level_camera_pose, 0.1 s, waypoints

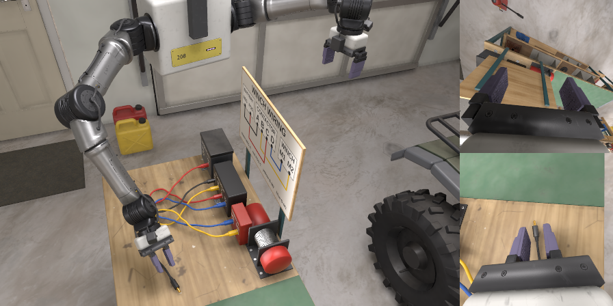R -172 938 557, 43 64 -63, -82 0 -57, 26. L 331 519 956, -1 100 -4, 55 -3 -84, 94. Base. Camera 1026, 1 67 74, 100 -1 0
R457735389543564437418500443026 L583630489499600496555497416094 B500500500

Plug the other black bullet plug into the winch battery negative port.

R458737390544564437419499442026
